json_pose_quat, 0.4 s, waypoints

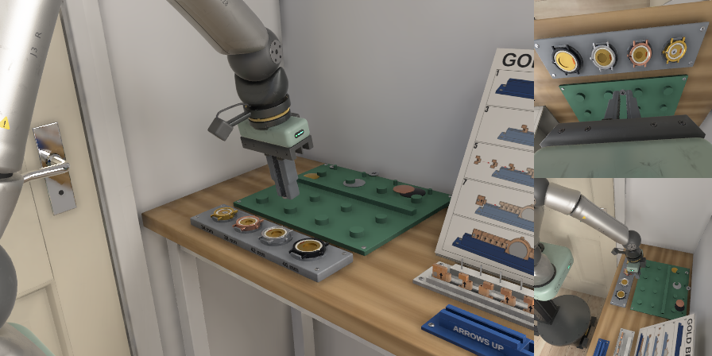R 539 78 62, 18 0 -98, 0 100 0, 11. Camera -36 -548 404, 61 71 -35, 73 -67 -9
{"arm": {"position": [0.539, 0.078, 0.062], "rotation": [0.092, 0.001, 0.996, 0.000], "gripper": 0.011}}

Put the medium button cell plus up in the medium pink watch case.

{"arm": {"position": [0.490, 0.108, 0.044], "rotation": [0.089, 0.001, 0.996, 0.000], "gripper": 0.009}}
